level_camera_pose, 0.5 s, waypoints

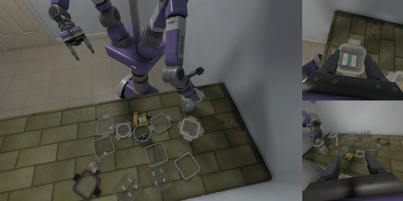R -321 467 499, 54 35 -77, -82 0 -58, 65. L 209 617 368, 58 81 11, 18 0 -98, 66. Camera 802, -1 88 47, 100 2 0
R420617375554535423418500442065 L552654342558581511518500402066

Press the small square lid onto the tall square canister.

L554659342558581511519500402066
